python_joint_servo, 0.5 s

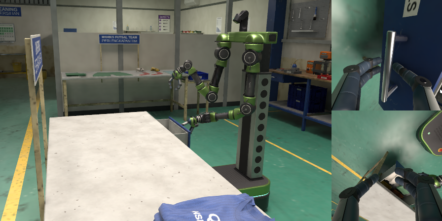R joints 15 6 142 -13 -98 -159, 470 -340 987, 25 0 -97, -74 64 -19, 34, tips 0 -26 146, 12 26 146, -12 25 147. L joints -48 -6 81 -97 -49 -75, 504 -21 683, 71 0 -70, 70 0 71, 24, tips 0 22 146, 12 -19 146, -12 -20 147. Torso joints 546. Base. Camera 1407 2205 1441, -31 -92 -23, -95 32 1
right.servo_j([0.256, 0.111, 2.479, -0.235, -1.707, -2.778])
right.gripper.move(0.034)
right.move_thumb(0.000, -0.026, 0.146)
right.move_index(0.012, 0.026, 0.146)
right.move_middle(-0.012, 0.025, 0.147)
left.servo_j([-0.845, -0.099, 1.418, -1.690, -0.850, -1.301])
left.gripper.move(0.024)
left.move_thumb(0.000, 0.022, 0.146)
left.move_index(0.012, -0.019, 0.146)
left.move_middle(-0.012, -0.020, 0.147)
torso.move(0.546)
base.move(0.000, 0.000, 0.000)

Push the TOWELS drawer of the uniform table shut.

right.servo_j([0.255, 0.111, 2.478, -0.236, -1.707, -2.778])
right.move_middle(-0.012, 0.026, 0.147)
left.servo_j([-0.754, -0.006, 1.284, -1.835, -0.786, -1.182])
left.gripper.move(0.027)
left.move_thumb(0.000, 0.025, 0.147)
left.move_index(0.012, -0.019, 0.147)
